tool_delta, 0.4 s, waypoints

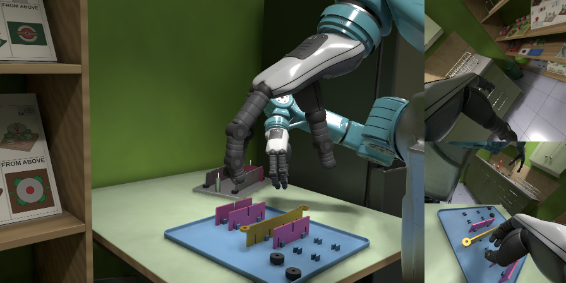R 184 297 1074, 14 98 -14, -36 -8 -93, 18, tips 15 30 124, 22 63 125, 4 63 125. L 78 107 462, 1 100 0, 91 0 42, 96, tips 15 12 123, 21 -106 124, 4 -106 125. Base. Camera 400, 1 18 98, 100 -3 0

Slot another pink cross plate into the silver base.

R527549508508496441501t500500500i500499500m500500500 L500501499 B500500500
